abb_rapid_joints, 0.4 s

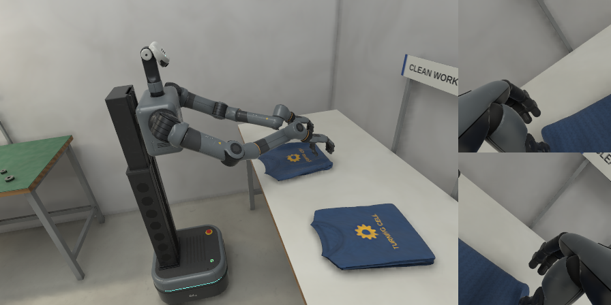R joints 54 18 -45 53 11 -45 51, 810 -102 897, 27 0 -96, 96 1 27, 44, tips 17 16 124, 26 77 125, 6 77 125, -15 77 121. L joints 55 17 -48 53 7 -53 62, 803 101 902, 25 4 -97, -96 -15 -25, 40, tips 17 -18 124, 26 -75 125, 6 -75 125, -15 -75 121. Torso joints 661. Base. Camera 246 -1249 1655, 7 86 -51, 98 -14 -11
T_ROB_R: MoveAbsJ [53.9,18.0,-44.5,52.6,11.1,-44.8,50.8], vmax, fine, tool0;
T_ROB_R: g_MoveTo 44.3;
T_ROB_R: Set_thumb [16.8,16.2,123.6];
T_ROB_R: Set_index [26.3,76.8,124.9];
T_ROB_R: Set_middle [5.6,77.2,124.5];
T_ROB_R: Set_ring [-15.3,77.2,121.3];
T_ROB_L: MoveAbsJ [55.5,17.1,-47.6,52.9,7.3,-53.4,62.5], vmax, fine, tool0;
T_ROB_L: g_MoveTo 40.2;
T_ROB_L: Set_thumb [17.0,-18.5,123.7];
T_ROB_L: Set_index [26.1,-75.2,124.8];
T_ROB_L: Set_middle [5.6,-75.1,124.5];
T_ROB_L: Set_ring [-15.1,-75.3,121.1];
Set_torso [661.4];
Set_base [0.0,0.0,0.0];

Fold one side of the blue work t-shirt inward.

T_ROB_R: MoveAbsJ [49.9,23.8,-43.8,66.3,12.6,-53.8,51.6], vmax, fine, tool0;
T_ROB_R: g_MoveTo 44.1;
T_ROB_R: Set_thumb [16.7,15.4,123.4];
T_ROB_R: Set_index [26.3,76.6,124.9];
T_ROB_R: Set_middle [5.6,77.6,123.9];
T_ROB_R: Set_ring [-15.5,77.3,121.2];
T_ROB_L: MoveAbsJ [51.4,18.2,-44.3,65.9,3.9,-72.4,69.5], vmax, fine, tool0;
T_ROB_L: g_MoveTo 40.5;
T_ROB_L: Set_thumb [16.9,-18.6,123.7];
T_ROB_L: Set_index [26.4,-75.2,124.8];
T_ROB_L: Set_middle [5.6,-75.4,124.7];
T_ROB_L: Set_ring [-15.0,-74.8,121.4];
